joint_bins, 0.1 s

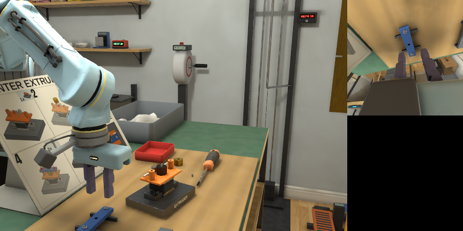R joints 52 58 33 76 -52 64 -113, 574 -353 85, 1 0 -100, 99 -11 1, 30. Torso joints 577. Base. Camera 907 -843 361, -32 92 -23, 94 33 0

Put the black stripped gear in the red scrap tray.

121 125 123 127 135 130 159 108 128 128 128 128
